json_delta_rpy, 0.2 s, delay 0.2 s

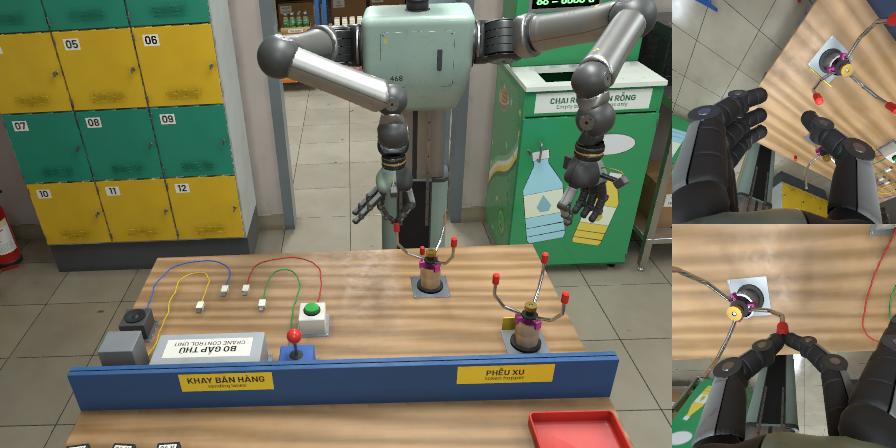R 435 -51 226, 1 3 -100, 9 -100 -2, 0, tips 0 -9 145, 23 102 129, 0 8 147, -23 102 129. L 543 364 299, -1 -1 -100, 62 -78 0, 37, tips 0 28 145, 23 -26 147, 0 -26 146, -23 -26 146. Base. Camera 1760 -17 996, -85 -12 -51, -11 99 -5

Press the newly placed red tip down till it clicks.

{"right": {"position": {"x": 0.6, "y": 0.1, "z": -5.1}, "index": {"index_x": 0.0, "index_y": -1.0, "index_z": 1.0}, "ring": {"ring_x": 0.0, "ring_y": -3.6, "ring_z": 2.8}}}
